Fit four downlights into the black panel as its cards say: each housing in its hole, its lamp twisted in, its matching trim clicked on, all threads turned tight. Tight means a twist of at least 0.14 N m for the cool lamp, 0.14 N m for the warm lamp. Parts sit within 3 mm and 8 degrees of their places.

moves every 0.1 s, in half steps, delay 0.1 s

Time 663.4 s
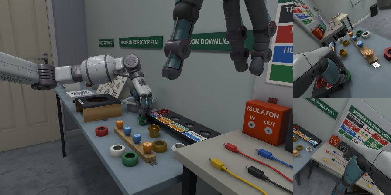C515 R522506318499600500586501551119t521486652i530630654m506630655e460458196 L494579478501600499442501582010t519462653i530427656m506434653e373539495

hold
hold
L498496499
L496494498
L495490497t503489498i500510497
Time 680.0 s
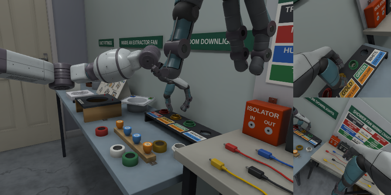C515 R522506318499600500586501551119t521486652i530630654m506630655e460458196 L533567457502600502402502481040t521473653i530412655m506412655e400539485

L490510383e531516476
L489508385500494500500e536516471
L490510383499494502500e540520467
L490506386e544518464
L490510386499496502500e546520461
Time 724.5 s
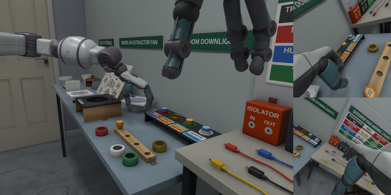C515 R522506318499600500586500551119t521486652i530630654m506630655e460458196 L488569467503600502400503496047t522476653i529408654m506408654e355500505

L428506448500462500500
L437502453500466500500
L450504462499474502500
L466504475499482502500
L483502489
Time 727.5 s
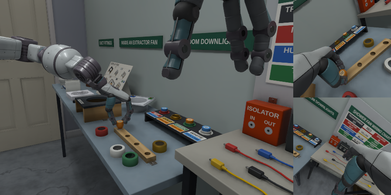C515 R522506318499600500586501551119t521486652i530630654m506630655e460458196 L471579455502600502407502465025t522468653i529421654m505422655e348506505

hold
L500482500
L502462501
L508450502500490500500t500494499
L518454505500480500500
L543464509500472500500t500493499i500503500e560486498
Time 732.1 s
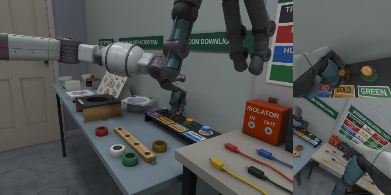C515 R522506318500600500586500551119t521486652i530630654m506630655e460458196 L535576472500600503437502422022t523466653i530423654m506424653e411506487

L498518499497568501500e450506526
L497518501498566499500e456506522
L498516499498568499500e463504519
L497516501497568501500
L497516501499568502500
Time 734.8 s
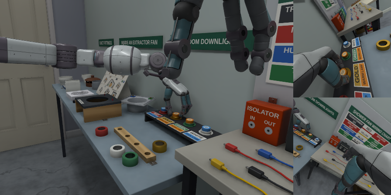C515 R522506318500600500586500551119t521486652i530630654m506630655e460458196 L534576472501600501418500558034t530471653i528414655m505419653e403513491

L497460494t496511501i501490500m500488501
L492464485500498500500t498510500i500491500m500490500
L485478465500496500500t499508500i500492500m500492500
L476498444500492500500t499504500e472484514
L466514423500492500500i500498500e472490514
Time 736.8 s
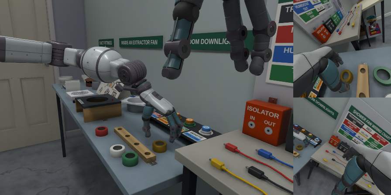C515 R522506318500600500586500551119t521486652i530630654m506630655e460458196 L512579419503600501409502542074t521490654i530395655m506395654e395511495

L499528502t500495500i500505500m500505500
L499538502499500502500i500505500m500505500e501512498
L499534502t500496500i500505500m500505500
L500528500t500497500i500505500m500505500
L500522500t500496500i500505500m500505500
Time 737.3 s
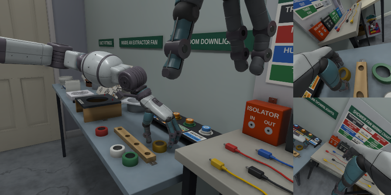C515 R522506318500600500586500551119t521486652i530630654m506630655e460458196 L512587419502600500409502542061t522484654i530403655m506403654e395514494

Lt500496500i500505500m500505500
L500504500t500496500i500505500m500505500
Lt500496500i500505500m500505500
Lt500496500i500505500m500505500
Lt500495500i500501500m500501500
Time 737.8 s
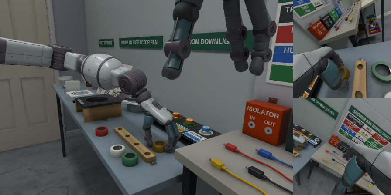C515 R522506318500600500586500551119t521486652i530630654m506630655e460458196 L512588419502600500409502542048t522479654i529410655m506410655e395515494

Lt500488498i500507499m500503499
Lt501476495i500514497m500507498
Lt503467491i500521494m500511496
Lt503469492
Lt503467491i499523494m501513496
Lm501513497
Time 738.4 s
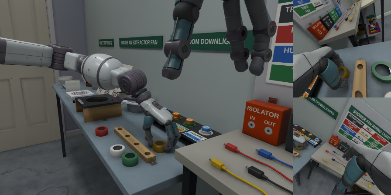C515 R522506318499600500586501551119t521486652i530630654m506630655e460458196 L512589419502600500409502542044t522476653i530411654m505411654e395515494

hold
hold
L501478503
L502458508
L512446529500498500500
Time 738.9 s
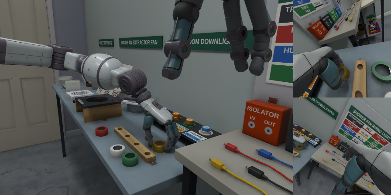C515 R522506318499600500586501551119t521486652i530630654m506630655e460458196 L512588419502600501409501542044t522476653i529411654m506411654e395514494

L521450550e492468507
L532452576500496500500e492468507
L540458591499494502500e495474504
L544466600e496486503
L544470600500494500500e503490499
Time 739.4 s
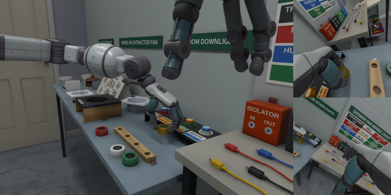C515 R522506318500600500586500551119t521486652i530630654m506630655e460458196 L519574436501600500408501539044t522476653i529411654m506411654e393507496

L543476602502494501500e505492498
L545478603502494501500e511492497
L543484602502496501500e517498493
L542490595502496501500e518502492
L534494577e521504491
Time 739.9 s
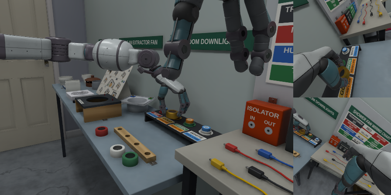C515 R522506318500600500586500551119t521486652i530630654m506630655e460458196 L528569459500600500406500535044t522476653i529411654m506411654e395506495

L523500555502496501500e513506493
L512498529e506500497
Le503496499
L500500500501500498500
hold
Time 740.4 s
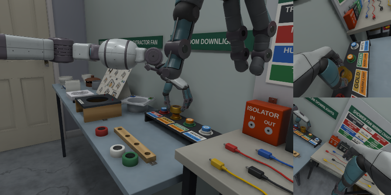C515 R522506318500600500586501551119t521486652i530630654m506630655e460458196 L533569471499600501406499533044t522476653i529411654m506411654e398506493

hold
L502510501501500498500t503464489i500525493m501514495
L504520502502500496500t503463489
L504528502i500526493
L502528501
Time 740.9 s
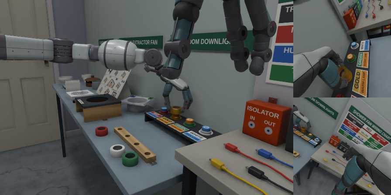C515 R522506318499600500586500551119t521486652i530630654m506630655e460458196 L534571471501600502406501533044t522476653i530411654m506411654e398508493

L500528500
L500528500
L500528500
L500530500
L500540500500500500500
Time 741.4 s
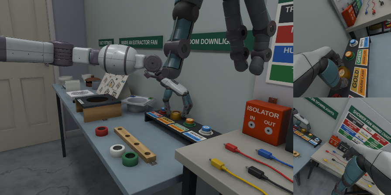C515 R522506318500600500586500551119t521486652i530630654m506630655e460458196 L534576471502600501406501533044t522476653i531412654m506412654e398511493

L501548503e501514498
L501548503
hold
hold
L501536503t502470493i499518496m500509498
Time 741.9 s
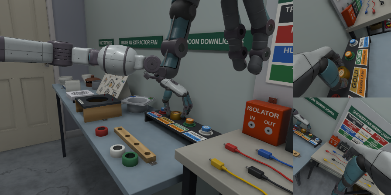C515 R521505318500600500586500551119t521486652i530630654m506630655e460458196 L534577471503600502406502533044t521477653i531413654m506412653e399511493

L501526503500500500500t501490499i499506499m500503500
L501518503t500501500i500499500m500499500
L499510502
L499504502i500499500m500499500
L500498500501500498500t500499500i500499500m500499500
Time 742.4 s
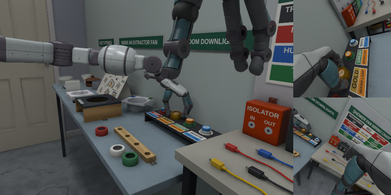C515 R522506318500600500586500550119t521486652i530630654m506630655e460458196 L534577471503600502406502533048t521480653i531411654m506411653e398511493

L500496500t500502500i500497500m500497500
L500492500t500505500i500492500m500493500
L500478500t500508500i499489500m500490501
L499466497500496500500t500508500i499488500m500488501
L493460492498486499500t500505500e489470508
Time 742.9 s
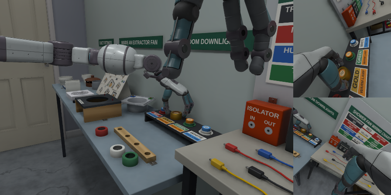C515 R522506318500600500586500551119t521486652i530630654m506630655e459458196 L534575471504600502406503533061t521485653i531403654m506404654e397510494

L483464484498476499500m500495500
L471478473500468500500
L462494464499464502500
L457506457499464502500
L457506457498462499500e477490508
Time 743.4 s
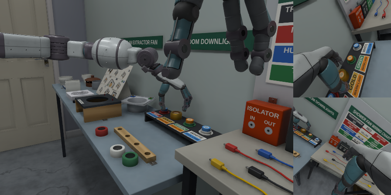C515 R522506318499600500586501551119t521486652i530630654m506630655e460458196 L529568466503600503401503512074t521490653i530396654m506395654e392503496

L456508454500462500500e483492507
L458508455500462500500e488494505
L457512457499462502500
L459508458497462501500
L460508456497462501500
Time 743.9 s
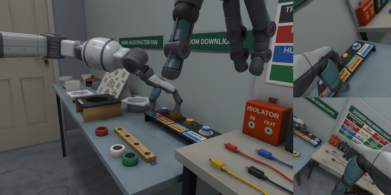C515 R522506318499600500586500551119t521486652i530630654m506630655e459458196 L518570454503600503403504476074t521490653i530395654m506395654e388502498

L457512457500462500500
L458510455500462500500e521510491
L458510455499460502500e526508489
L458510455499460502500e532506487
L457514457499462502500e535508485
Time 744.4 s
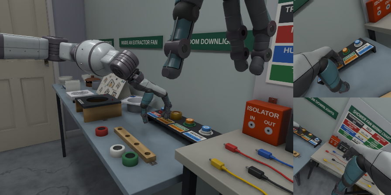C515 R522506318500600500586500551119t521486652i530630654m506630655e460458196 L508572445503600503415504448074t521490653i530395654m506395654e390505497

L459512458501462503500
L459510458501462503500
L458512455499462502500
L458512455499462502500
L458512455499462502500e544518476
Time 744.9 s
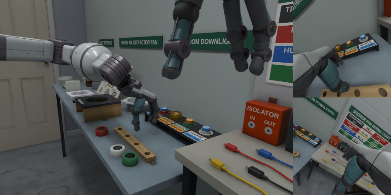C515 R522506318500600500586501551119t521486652i530630654m506630655e460458196 L498574434503600503437504422074t521490653i530395654m506395654e399509493

L458510455501462503500e550502474
L457510457501462503500e554486472
L458512455500462504500e557480469
L458510455498462504500e556478467
L458512455498462504500e555480466
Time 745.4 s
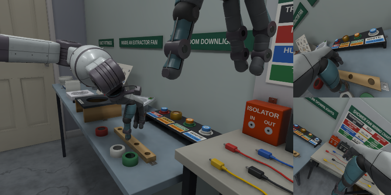C515 R522506318499600500586501551119t521486652i530630654m506630655e460458196 L486577422503600504469504405074t521490653i530395654m506395654e413508485

L459510458499462502500e553480465
L463510460498464504500e551472464
L470508466498472504500e541472470
L478504477500480504500e530476478
L486506488500488504500e519486485
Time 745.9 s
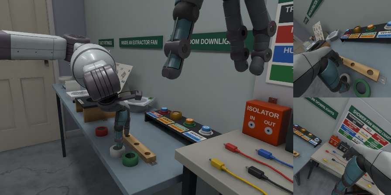C515 R522506318500600500586500551119t521486652i530630654m506630655e459458196 L478579413503600503496503400074t521490653i530395654m506395654e422503480

Le507494495
hold
hold
hold
L498512499t500495500i500504500m500503500e504488497
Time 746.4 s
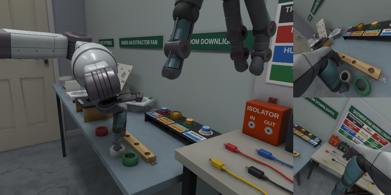C515 R522506318500600500586501551119t521486652i530630654m506630655e460458196 L476579411501600503501503400074t521490653i530395654m506395654e424502478

L496524498t500493500i500506500m500505500e511472492
L495534497m500505500e515466490
L496534498t500495500i500505500m500505500e516466486
L497526501t500496500i500505500m500505500e514470487
L497520501i500505500m500505500e509478491
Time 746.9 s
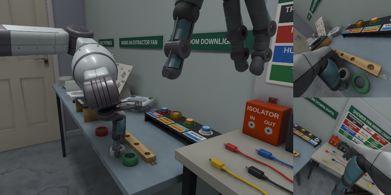C515 R522506318500600500586500551119t521486652i530630654m506630655e460458196 L475586411501600503501503400059t522482653i530403654m506402654e427496476

Lt500496500i500505500m500505500e505488496
Li500504500m500505500
L500502500t500502500i500504500m500505500
Lt500503500i500504500m500505500
Li500499500m500505500
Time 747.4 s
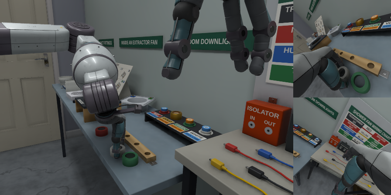C515 R522506318500600500586500551119t521486652i530630654m506630655e460458196 L475588411501600503501503400050t521481653i530410654m506410654e428493474

Lm500505500
Lt500498500i500501500m500500499
Lt501485499i500509499m500503499
Lt502473496i500517497m500507498
Lt502467493i500520495m500511497
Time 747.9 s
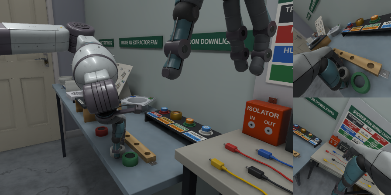C515 R522506318500600500586500551119t521486652i530630654m506630655e460458196 L475588411501600503501503400046t522479653i530412654m506412654e428493474

hold
Lt502467492i499522494m501514496
hold
L502490501
L502470501e498472499
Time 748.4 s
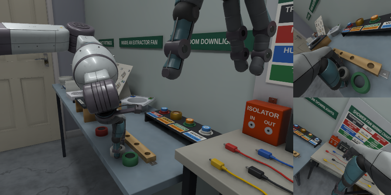C515 R522506318500600500586500551119t521486652i530630654m506630655e460458196 L475588411500600503501503400044t521478653i530413654m506413654e428493474

L514458503500504500500e502436492
L535458507500508500500e504434488
L560468514500512500500e504450488
L584476520499516502500e506472489
L600478524500520500500e507478490
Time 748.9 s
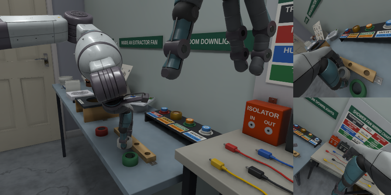C515 R522506318500600500586500551119t521486652i530630654m506630655e460458196 L483579413500600503495503400044t521478653i530413654m506413654e428482473

L604480526500522500500e508484489
L605478524498522499500e509482487
L605478524498522499500e508486489
L607476525499524497500e511494488
L607478525499524497500e510514494
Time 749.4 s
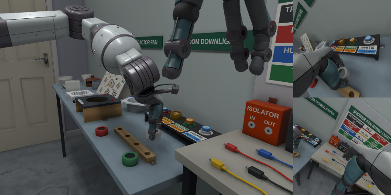C515 R522506318500600500586500551119t521486652i530630654m506630655e459458197 L509574419499600502476502403044t521478653i530413654m506413654e431477469

L607478525499522497500t503466491m500512496e511512492
L602486525499522497500e517508484
L607480525499522497500e519502481
L607480525499522497500e523504478
L603488523499522497500e526514473
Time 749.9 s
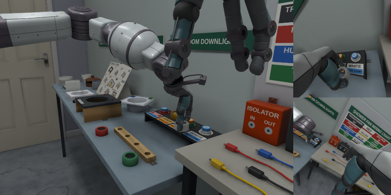C515 R522506318500600500586501551119t521486652i530630654m506630655e460458196 L536569426499600501458501409044t521478653i530413654m505413654e435479465

L600492524499522497500e526514473
L588498522499520497500e525518475
L568500518499514497500e520516479
L543498509502510496500
L519498503
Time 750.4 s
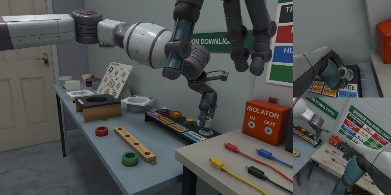C515 R522506318499600500586501551119t521486652i530630654m506630655e459458197 L557568431499600501444500417044t521478653i530413654m505413654e442482458

L504500500
hold
hold
hold
hold
L499510502t504463490i499523494m501514496
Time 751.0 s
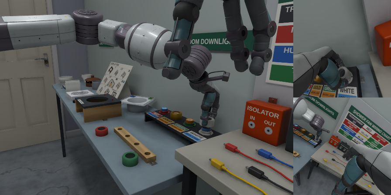C515 R522506318499600500586501551119t521486652i530630654m506630655e459458196 L559568431500600502443502418044t521478653i530413654m505413654e443483457

L498520504t504462489i499524493
L497530505
L501530503
L502530501
L501526498
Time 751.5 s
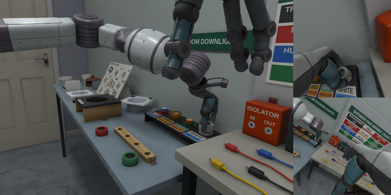C515 R522506318500600500586501551119t521486652i530630654m506630655e459458196 L559574432500600502443501418044t522477653i530412654m505413655e443487458

L498528499e505510496
L500528500
L500538500
L500546500
L500544500
